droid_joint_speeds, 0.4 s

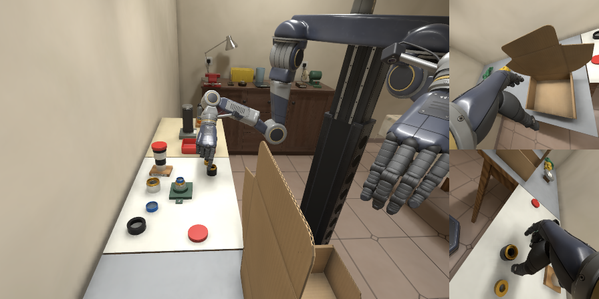R joints -10 8 42 105 33 -103 -76, 395 -250 868, 3 -2 -100, 60 80 1, 53, tips 15 0 124, 15 93 125, 6 44 74, -10 40 66, -22 39 59. L joints 68 75 -52 109 66 -98 26, 464 322 1145, 0 0 -100, -100 0 0, 96, tips 15 12 123, 21 -106 124, 4 -106 125, -13 -107 122, -28 -104 102. Torso joints 628. Base. Camera 846 393 1342, -56 -68 -47, -79 61 5

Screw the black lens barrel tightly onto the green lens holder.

[0.01, -0.09, 0.02, -0.01, 0.06, 0.01, 0.01, 0.44, 0.000, 0.000, 0.000, 0.000, 0.000, 0.000, 0.000, 0.000, 0.000, 0.000, 0.000, 0.000, 0.000, 0.000, 0.000, 0.00, 0.00, 0.00, 0.00, 0.00, 0.00, 0.00, 0.00, 0.000, 0.000, 0.000, 0.000, 0.000, 0.000, 0.000, 0.000, 0.000, 0.000, 0.000, 0.000, 0.000, 0.000, 0.000, 0.000, 0.000, 0.000, 0.000]
